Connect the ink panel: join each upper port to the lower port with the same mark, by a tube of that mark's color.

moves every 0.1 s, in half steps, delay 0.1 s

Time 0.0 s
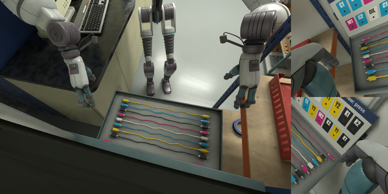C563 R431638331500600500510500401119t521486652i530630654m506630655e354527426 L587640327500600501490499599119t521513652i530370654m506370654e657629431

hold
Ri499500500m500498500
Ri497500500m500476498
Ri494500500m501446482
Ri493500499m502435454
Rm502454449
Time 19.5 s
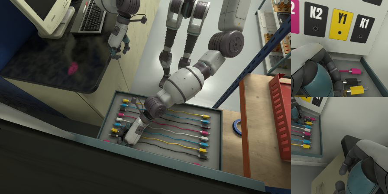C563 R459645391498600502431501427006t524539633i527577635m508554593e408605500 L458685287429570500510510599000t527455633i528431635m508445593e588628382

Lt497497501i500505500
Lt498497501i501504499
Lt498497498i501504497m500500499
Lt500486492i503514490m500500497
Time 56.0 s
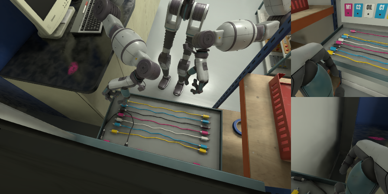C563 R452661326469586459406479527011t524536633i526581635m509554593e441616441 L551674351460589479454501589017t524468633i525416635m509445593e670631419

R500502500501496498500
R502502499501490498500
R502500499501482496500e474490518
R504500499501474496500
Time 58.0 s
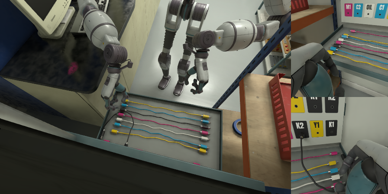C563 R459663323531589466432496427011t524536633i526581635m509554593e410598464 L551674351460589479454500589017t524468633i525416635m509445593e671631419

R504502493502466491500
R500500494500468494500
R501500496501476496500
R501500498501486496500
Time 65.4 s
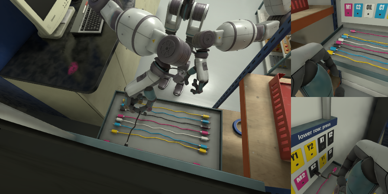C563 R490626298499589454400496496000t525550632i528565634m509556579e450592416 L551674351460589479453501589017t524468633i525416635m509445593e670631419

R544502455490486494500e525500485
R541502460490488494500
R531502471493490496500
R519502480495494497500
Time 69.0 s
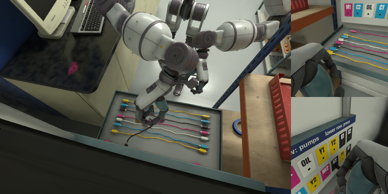C563 R501627286508585448401500485000t525550632i528565634m509556579e457592412 L551674351460589479454500589017t524468633i525416635m509445593e670631419

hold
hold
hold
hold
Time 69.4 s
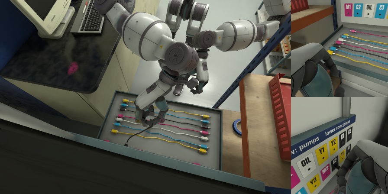C563 R501627286508585448401500485000t525550632i528565634m509556579e457592412 L551674351460589479454500589017t524468633i525416635m509445593e670631419

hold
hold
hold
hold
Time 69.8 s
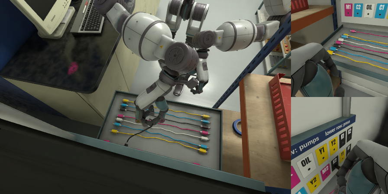C563 R501627286508585448401500485000t525550632i528565634m509556579e457592412 L551674351460589479454500589017t524468633i525416635m509445593e670631419

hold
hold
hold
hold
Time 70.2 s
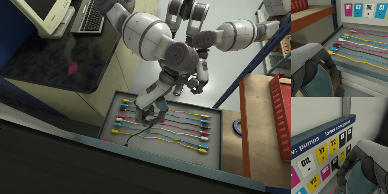C563 R501627286508585448401500485000t525550632i528565634m509556579e457592412 L551674351460589479454500589017t524468633i525416635m509445593e670631419

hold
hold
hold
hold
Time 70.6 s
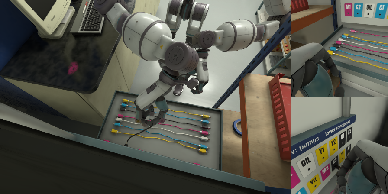C563 R501627286508585448401500485000t525550632i528565634m509556579e457592412 L551674351460589479454500589017t524468633i525416635m509445593e670631419

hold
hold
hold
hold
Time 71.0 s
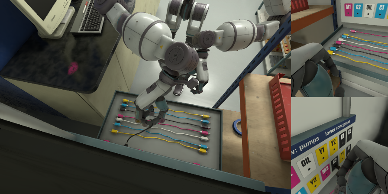C563 R501627286508585448401500485000t525550632i528565634m509556579e457592412 L551674351460589479454500589017t524468633i525416635m509445593e670631419

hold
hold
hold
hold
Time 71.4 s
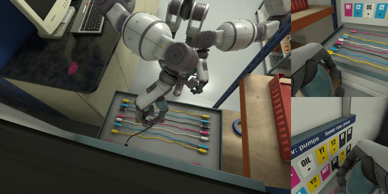C563 R501627286508585448401500485000t525550632i528565634m509556579e457592412 L551674351460589479454500589017t524468633i525416635m509445593e670631419

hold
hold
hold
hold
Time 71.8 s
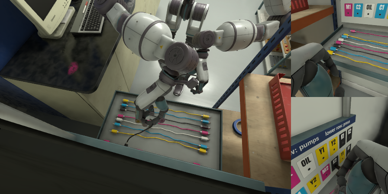C563 R501627286508585448401500485000t525550632i528565634m509556579e457592412 L551674351460589479454500589017t524468633i525416635m509445593e670631419

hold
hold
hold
R497496497498502501500
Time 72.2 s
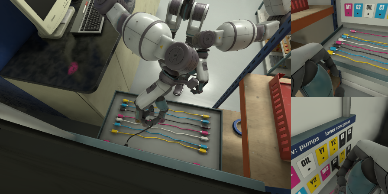C563 R501627286508585448401500485000t525550632i528565634m509556579e457592412 L551674351460589479454500589017t524468633i525416635m509445593e670631419

R491494490498506501500
R482488480500510500500
R476484471500514500500
R476484465500518500500e530474475
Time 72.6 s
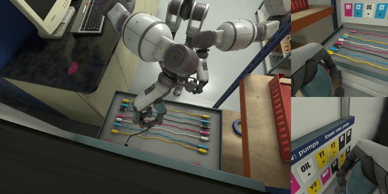C563 R498625283505585447400500490000t525550632i528565634m509556579e459591411 L551674351460589478453501589017t524468633i525416635m509445593e670631419

R480492464500520500500e540472470
R487496462501518502500e545464467
R498502463501516502500e548458464
R512508468499514502500e547458466
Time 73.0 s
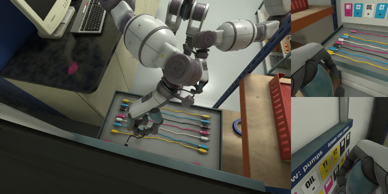C563 R494624276498585448400500503000t525550632i528565634m509556579e467585405 L551674351460589478453501589017t524468633i525416635m509445593e670631419

R520512476498510501500e544464473
R526516482e536470480
R528512488e529474484
R523514494e522488490
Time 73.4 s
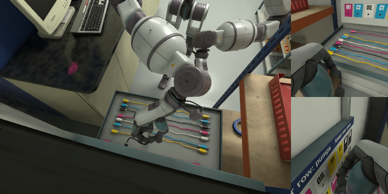C563 R498627271495585447400500509000t525550632i528565634m509556579e476577399 L551674351460589478453501589017t524468633i525416635m509445593e670631419

R516508498
hold
hold
R500500500
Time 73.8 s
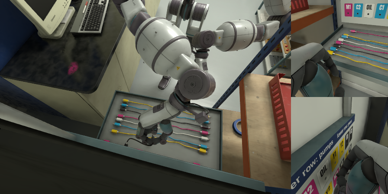C563 R501628270495585447400500509000t525550632i528565634m509556579e479576398 L551674351460589479454500589017t524468633i525416635m509445593e670631419

hold
hold
hold
hold
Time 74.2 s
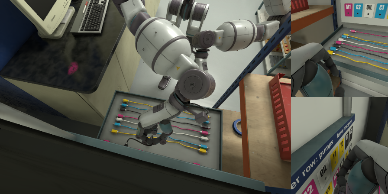C563 R501628270495585447400500509000t525550632i528565634m509556579e479576398 L551674351460589479454500589017t524468633i525416635m509445593e670631419

hold
hold
hold
hold
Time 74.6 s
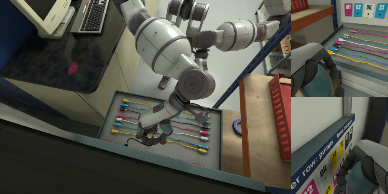C563 R501628270495585447400500509000t525550632i528565634m509556579e479576398 L551674351460589479454501589017t524468633i525416635m509445593e670631419

hold
hold
hold
hold
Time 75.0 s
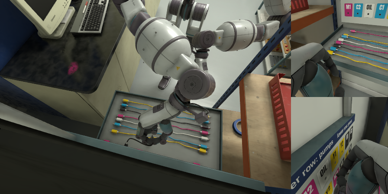C563 R501628270495585447400500509000t525550632i528565634m509556579e479576398 L551674351460589479454500589017t524468633i525416635m509445593e670631419

hold
R498504507
R495508518498498501500
R488518532496496501500
R481526545496494501500
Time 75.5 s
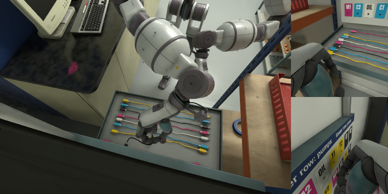C563 R501629272495584447400500509000t525550632i528565634m509556579e477577399 L551674351460589479454500589017t524468633i525416635m509445593e671631419

R479532553496492499500
R478534556496492499500e426526539
R480540555496490499500e428524541
R479540551494488500500
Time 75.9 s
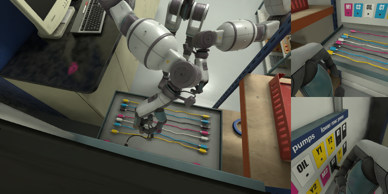C563 R497635282498583444400500504000t525550632i528565634m509556579e463583406 L551674351460589479454500589017t524468633i525416635m509445593e671631419

R481546551494486500500
R480546549494484500500
R481544545496482499500
R483542542496484499500e448518545
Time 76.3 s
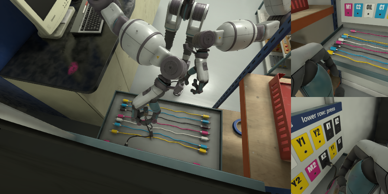C563 R493644292503580440400499494000t525550632i528565634m509556579e449589415 L551674351460589479454500589017t524468633i525416635m509445593e671631419

R488530530496488499500e462510533
R493520521498492499500e475506521
R496512509
hold
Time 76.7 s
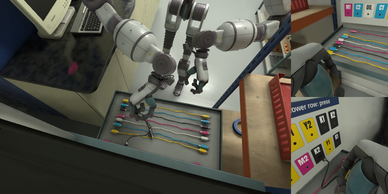C563 R491650299509578438401499485000t525550632i528565634m509556579e440592423 L551674351460589479454500589017t524468633i525416635m509445593e671631419

hold
R500500500
hold
hold
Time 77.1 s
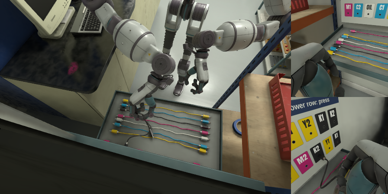C563 R491651299509578438401500485000t525550632i528565634m509556579e440593423 L551674351460589479454500589017t524468633i525416635m509445593e671631419

hold
hold
R502504491
R503508481498498501500
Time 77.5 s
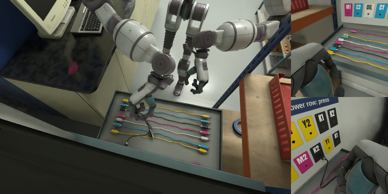C563 R491651300509578438401500485000t525550632i528565634m509556579e440593423 L551674351460589479454500589017t524468633i525416635m509445593e670631419

R505514472498496501500
R507516465498496501500
R506518463498496499500
R507518465498496499500e523500485
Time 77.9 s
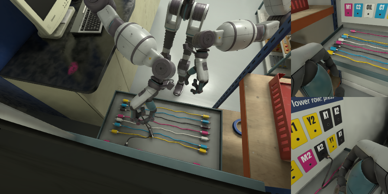C563 R492653294511577438402500483000t525550632i528565634m509556579e443594421 L551674351460589479453501589017t524468633i525416635m509445593e670631419

R505514472498496501500
R504508476498496501500
hold
hold
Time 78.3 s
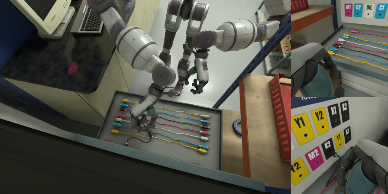C563 R493656288512577437402500480000t525550632i528565634m509556579e448594418 L551674351460589478453501589017t524468633i525416635m509445593e670631419

hold
hold
R495506505
R489510513501498502500
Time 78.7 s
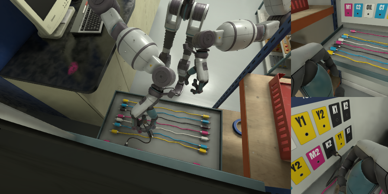C563 R493657287513576437402500480000t525550632i528565634m509556579e448594418 L551674351460589479454501589017t524468633i525416635m509445593e670631419

R479518529499496504500
R469524540500494506500e462506529
R461532548500494506500e456506537
R460532550500494506500e455506539
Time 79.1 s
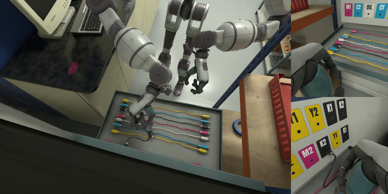C563 R489660293512577437403497477000t525550632i528565634m509556579e443595423 L551674351460589479454500589017t524468633i525416635m509445593e671631419

R461536552500494508500e456510543
R462538552500494508500e460510542
R467538544500494506500e467510538
R470538535e476510532
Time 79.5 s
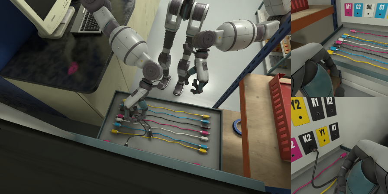C563 R481667303510577437404491473000t525550632i528565634m509556579e434597431 L551674351460589479454500589017t524468633i525416635m509445593e671631419

R479542529501498502500e488514524
R484540519e495516518
R491528511e499512511
R494522508e498508507
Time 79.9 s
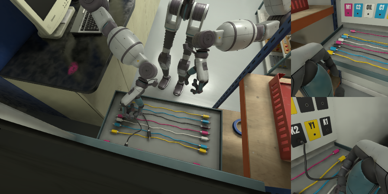C563 R475675309510577437405489471000t525550632i528565634m509556579e431600436 L551674351460589478454501589017t524468633i525416635m509445593e671631419

R497508503
hold
hold
Ri505478485
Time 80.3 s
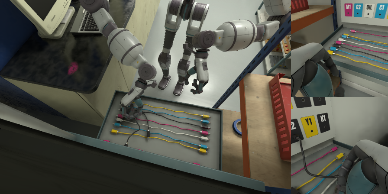C563 R475678310510577437405489472000t525550632i528565634m509556579e430601437 L551674351460589479454501589017t524468633i525416635m509445593e671631419

Rt502515491i503486491m500500503
Rt500497499i500504498m500498508
Rt499486502i498516501m500499509
Rt499483503i498518502m500500508
Rt500485502i498515502m500501507
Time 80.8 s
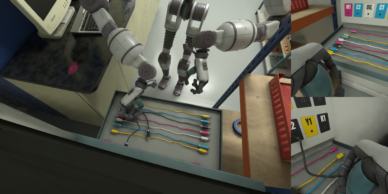C563 R475678310510577437405489472000t525545632i527571634m509554586e430601437 L551674351460589479454500589017t524468633i525416635m509445593e671631419

Rt500494500i499505500
Rt500500499
Ri500498500
hold
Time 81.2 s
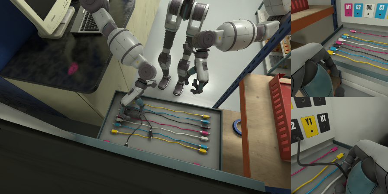C563 R475678310510577437405489472016t524533633i525584635m509555593e430601437 L551674351460589479454500589017t524468633i525416635m509445593e671631419

hold
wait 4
R501490502
R501480502
R502468501
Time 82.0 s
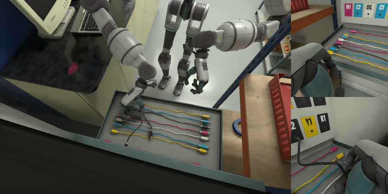C563 R475677310510577438405489472015t524534633i526583635m509555593e430601437 L551674351460589479454500589017t524468633i525416635m509445593e671631419

R506464500499500498500
R525472487496502495500e508492485
R546488473496504493500e531504471
R564502462496506493500e551516461
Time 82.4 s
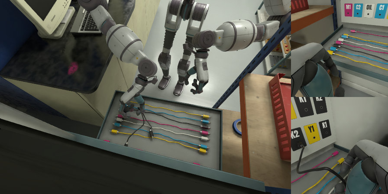C563 R477671310511576436404491472015t524534633i526583635m509555593e429599437 L551674351460589478454501589017t524468633i525416635m509445593e670631419

R567506459495506491500e560522461
R569504456493506489500e566532467
R567504459493508489500e571546480
R557508468495506491500e562544485
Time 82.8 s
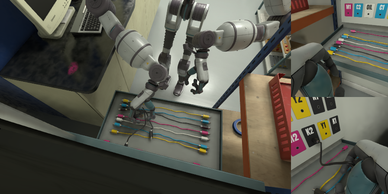C563 R490671301513573433403496476015t524534633i526583635m509555593e441603429 L551674351460589478453501589017t524468633i525416635m509445593e670631419

R541504476495504495500e544524486
R521502486
R507502496
hold
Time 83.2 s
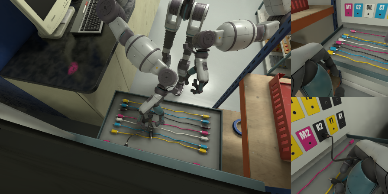C563 R500672296514571431402500480015t524534633i526583635m509555593e451609426 L551674351460589478453501589017t524468633i525416635m509445593e670631419

hold
hold
R491500505502498501500
R478502510505498503500
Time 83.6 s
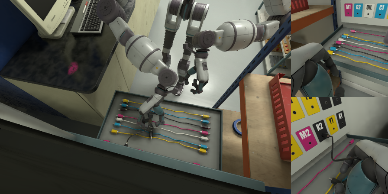C563 R499672296514571431402500480015t524534633i526583635m509555593e451609426 L551674351460589479454501589017t524468633i525416635m509445593e670631419

R459502517506496507500
R449502525507492509500e456484520
R443502526509492510500e450478522
R443502526509492510500e452478522
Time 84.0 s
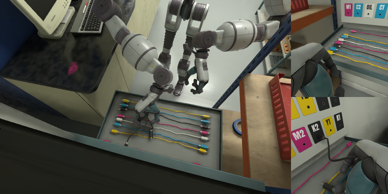C563 R492672299513574434403496476015t524534633i526583635m509555593e445607429 L551674351460589479454500589017t524468633i525416635m509445593e671631419

R445506526509492510500e454482523
R449502525508492508500e457480524
R458500520508494506500
R469500515505496505500
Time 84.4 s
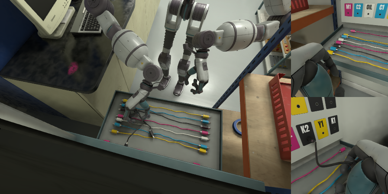C563 R481673305511579439405491470015t524534633i526583635m509555593e435603434 L551674351460589479454500589017t524468633i525416635m509445593e671631419

R484504509
hold
hold
hold
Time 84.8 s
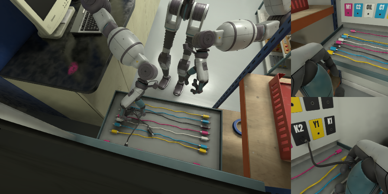C563 R476674307511580441406490468015t524534633i526583635m509555593e432602436 L551674351460589479454500589017t524468633i525416635m509445593e671631419

Ri504492503m499494502
Ri504490503m499499508
Ri503501505m499505513
Ri501508505m499506514
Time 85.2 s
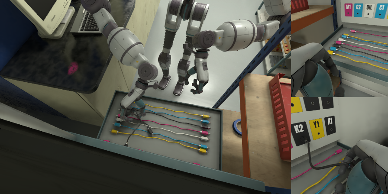C563 R477673307511580441406490469009t524534633i529576638m508551597e432602436 L551674351460589479454500589017t524468633i525416635m509445593e670631419

Ri500510505m499508513
Ri500507505m499509513
Ri500506504m500511513
Ri500506504m500512512
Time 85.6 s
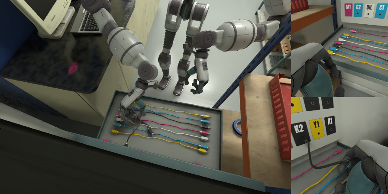C563 R477673307511580441406490469019t524534633i530586645m507561615e432602436 L551674351460589479454500589017t524468633i525416635m509445593e670631419

Ri500506503m500513511
Ri500506503m500515510
Ri500506503m499516509
Ri500505503m499514508
